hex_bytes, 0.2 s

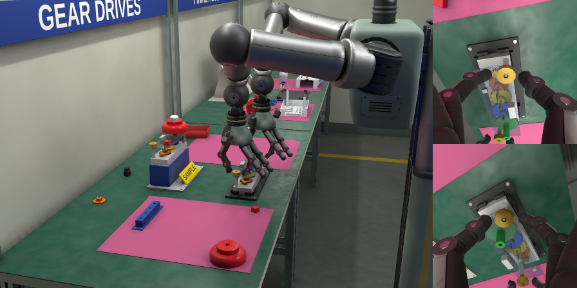R 143 557 1568, 0 100 0, 77 0 -64, 34, tips 0 -27 145, 23 99 132, 0 25 147, -23 102 129. L 56 558 1417, 1 100 0, -87 0 50, 34, tips 0 27 145, 23 -100 132, 0 -25 147, -23 -102 130. Base. Camera 642, 0 32 95, 100 1 0

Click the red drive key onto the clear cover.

800800800800800800BA48008008008007FC811800800800800800800800800800800800800BAC8008008008007F87F3800800800800800800800800800
